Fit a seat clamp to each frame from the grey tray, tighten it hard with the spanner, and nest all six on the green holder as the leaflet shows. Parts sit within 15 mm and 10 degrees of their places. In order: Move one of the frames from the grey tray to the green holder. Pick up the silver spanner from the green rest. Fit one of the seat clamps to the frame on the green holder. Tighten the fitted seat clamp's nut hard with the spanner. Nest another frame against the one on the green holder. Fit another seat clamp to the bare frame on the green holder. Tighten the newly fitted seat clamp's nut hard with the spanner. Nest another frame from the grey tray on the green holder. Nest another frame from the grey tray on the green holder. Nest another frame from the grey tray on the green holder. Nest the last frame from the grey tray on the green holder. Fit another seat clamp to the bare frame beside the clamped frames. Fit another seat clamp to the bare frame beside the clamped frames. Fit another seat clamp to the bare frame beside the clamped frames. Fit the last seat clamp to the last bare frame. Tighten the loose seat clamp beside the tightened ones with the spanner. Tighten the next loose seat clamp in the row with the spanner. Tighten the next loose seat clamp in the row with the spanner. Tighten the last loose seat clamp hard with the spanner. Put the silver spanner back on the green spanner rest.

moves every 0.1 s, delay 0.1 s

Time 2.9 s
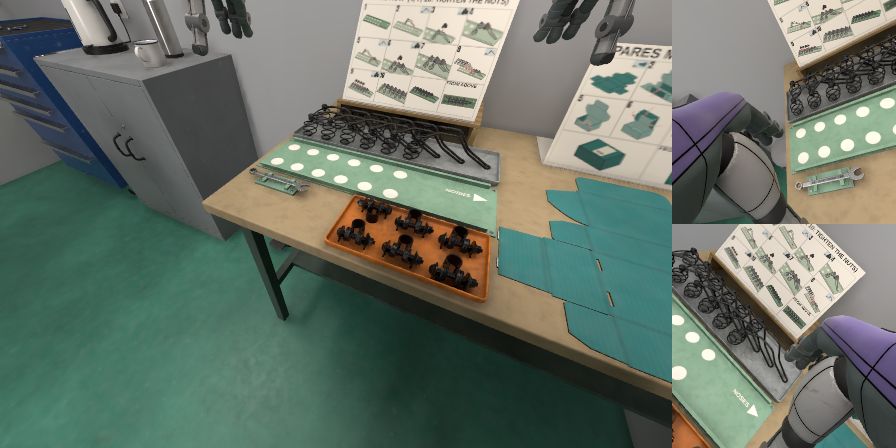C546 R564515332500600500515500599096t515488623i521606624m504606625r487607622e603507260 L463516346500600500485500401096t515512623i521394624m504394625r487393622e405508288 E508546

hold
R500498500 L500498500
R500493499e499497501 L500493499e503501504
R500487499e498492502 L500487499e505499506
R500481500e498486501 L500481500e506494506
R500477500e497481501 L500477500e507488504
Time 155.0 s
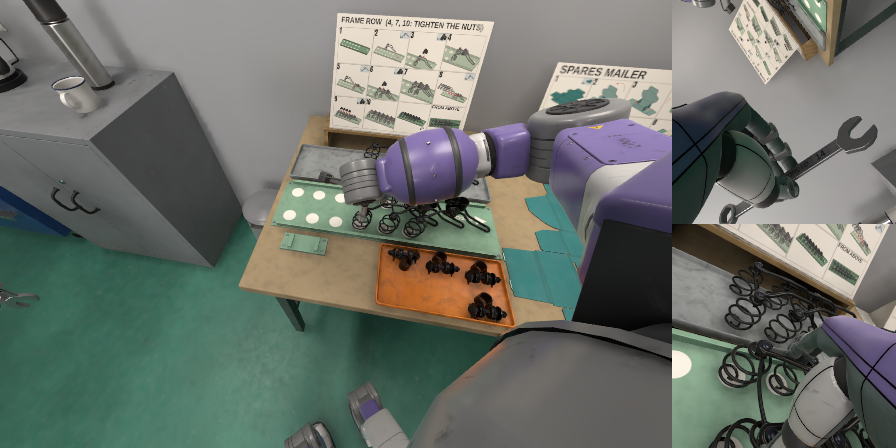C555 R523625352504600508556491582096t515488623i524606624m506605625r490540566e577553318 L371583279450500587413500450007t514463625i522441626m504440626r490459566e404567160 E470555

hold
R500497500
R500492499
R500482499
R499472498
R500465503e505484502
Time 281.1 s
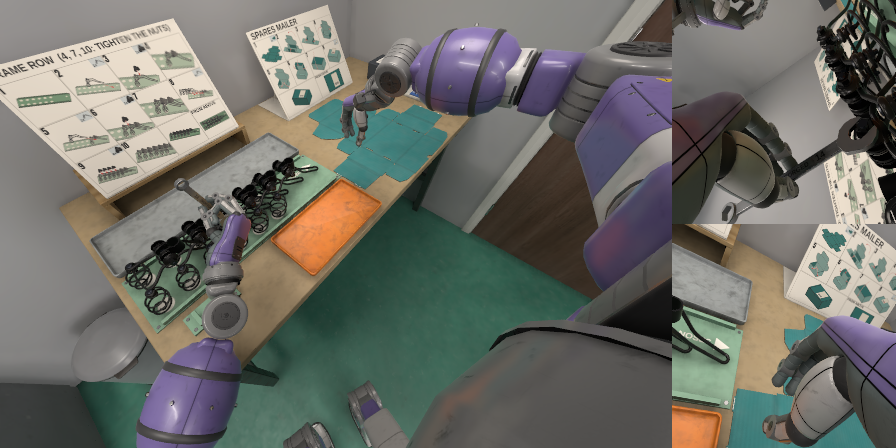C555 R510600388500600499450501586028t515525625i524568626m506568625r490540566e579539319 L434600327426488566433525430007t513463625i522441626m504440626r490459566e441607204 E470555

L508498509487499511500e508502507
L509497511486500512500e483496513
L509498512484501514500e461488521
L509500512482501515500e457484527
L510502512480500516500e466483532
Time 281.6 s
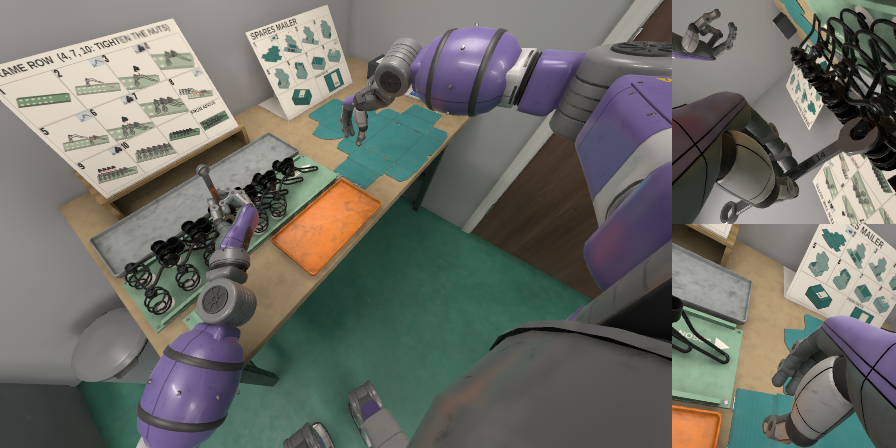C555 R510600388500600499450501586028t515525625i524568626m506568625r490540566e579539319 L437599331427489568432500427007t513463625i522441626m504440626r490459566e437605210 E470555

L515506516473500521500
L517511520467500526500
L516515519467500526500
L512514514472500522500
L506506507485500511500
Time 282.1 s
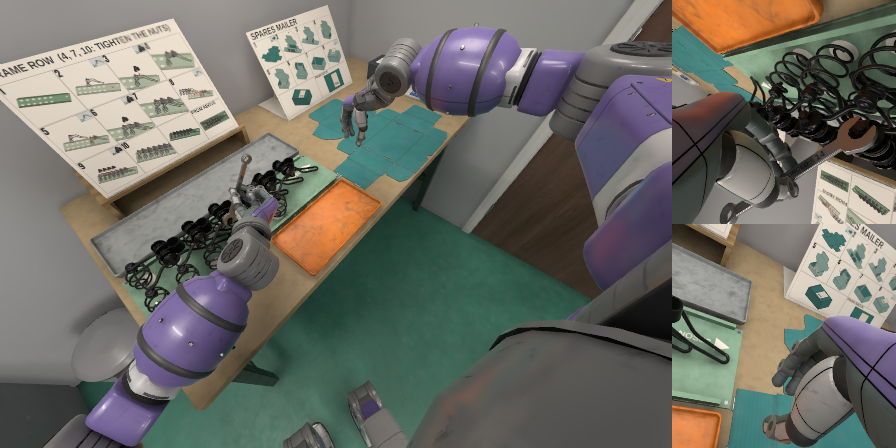C555 R510600388500600499450501586028t515525625i524568626m506568625r490540566e579539319 L445604341431495572446438444007t513463625i522441626m504440626r490459566e427596232 E470555

L503498504
L503491503501500499500
L503487503503500497500
L499484498510500491500
L492482490519500484500
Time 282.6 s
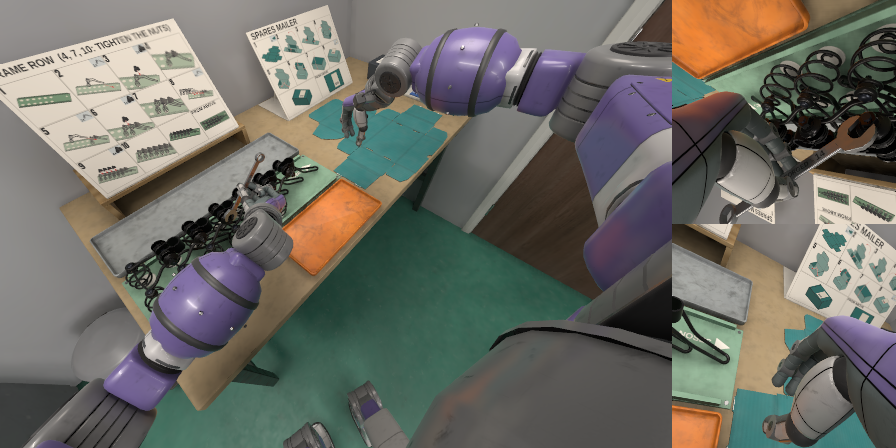C555 R510600388500600499450501586028t515525625i524568626m506568625r490540566e579539319 L448603343431497573452427451007t513463625i522441626m504440626r490459566e429594239 E470555

L482482479530500476500
L477484472536500471500
L480491474531501475500
L484498479525501480500
L486500483521500484500
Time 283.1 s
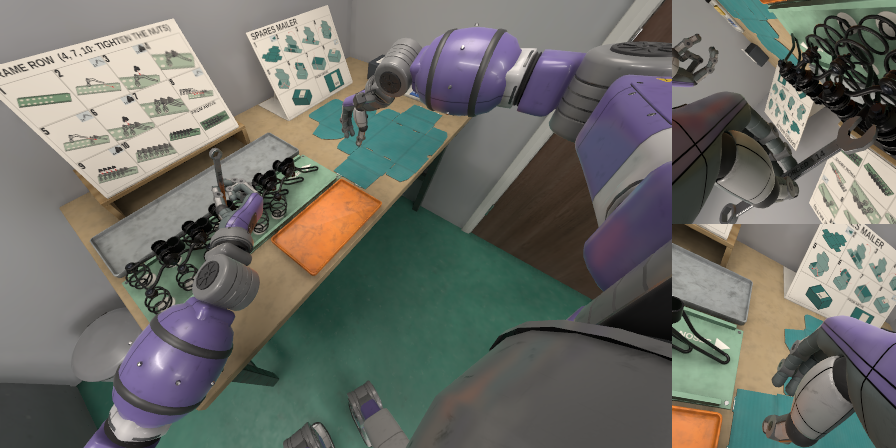C555 R510600388500600499450501586028t515525625i524568626m506568625r490540566e580539320 L440594333429492570432482429007t513463625i522441626m504440626r490459566e428601216 E470555

L487502484520499486500e548516469
L489506486517499488500e539511478
L493509489513500490500e513503488
L497510496508501493500e495499496
L501509502504501497500e491498503
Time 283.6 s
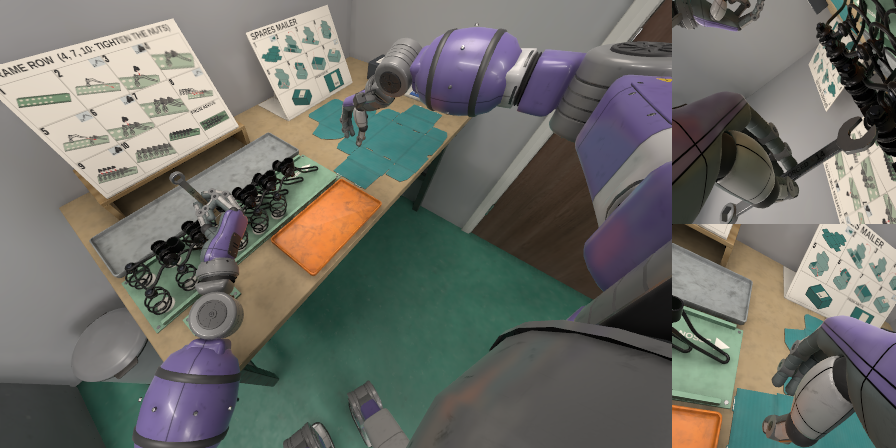C555 R510600388500600499450501586028t515525625i524568626m506568625r490540566e579539320 L433596326426488566433519428007t513463625i522441626m504440626r490459566e444607202 E470555

L502509504
L503508504
L504505505496499503500e505501504
L505501507492499507500
L505498507489500508500e529505502
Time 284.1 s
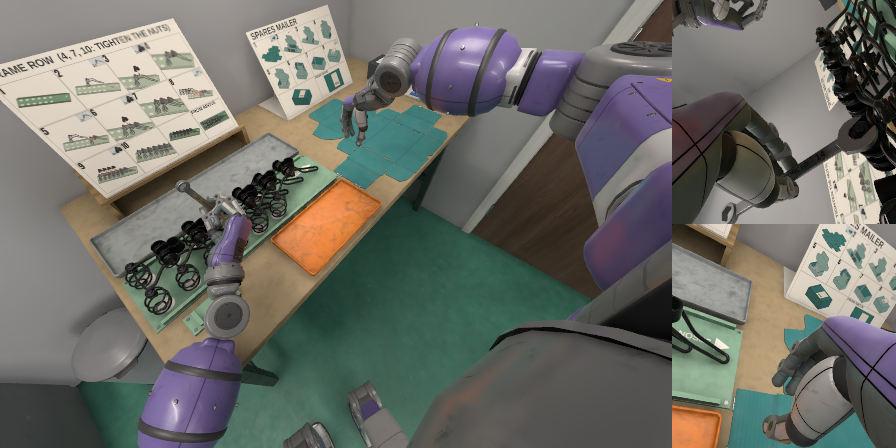C555 R510600388500600499450501586028t515525625i524568626m506568625r490540566e579539319 L434600327426488566433526430007t513463625i522441626m504440626r490459566e442607204 E470555

L506497507489500509500e517503504
L508497508488500511500e483497510
L509498510486500513500e456490519
L508501511484501513500e452486523
L508501511483500513500e462485526
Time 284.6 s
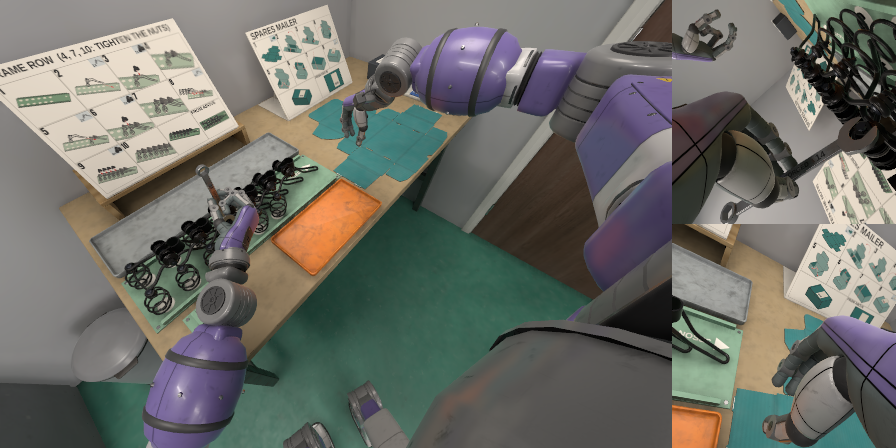C555 R510600388500600499450501586028t515525625i524568626m506568625r490540566e580539319 L438599332428489568432496427007t513463625i522441626m504440626r490459566e441606209 E470555

L512504514478500517500
L516509519470500524500
L516513519467500527500
L514515516469500524500
L509510510480500515500
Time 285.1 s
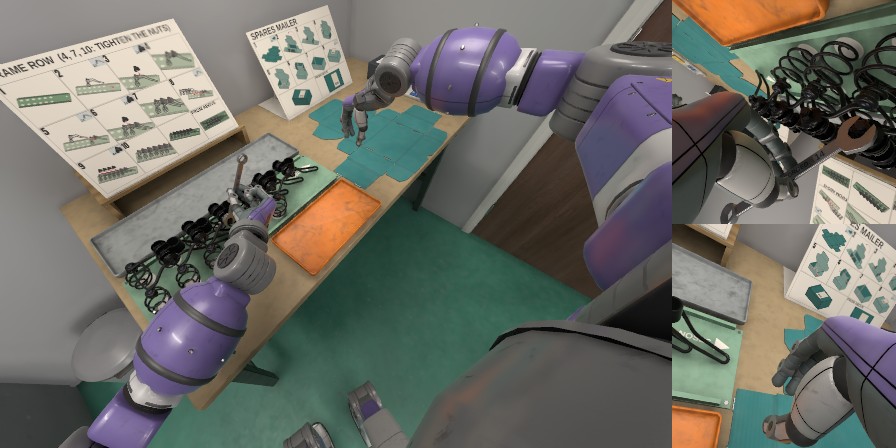C555 R510600388500600499450501586028t515525625i524568626m506568625r490540566e579539319 L445603340431494572444442441007t513463625i522441626m504440626r490459566e428598229 E470555

L504501505
L502493503
L503488504502500498500
L501485500507500493500
L495483493515500487500
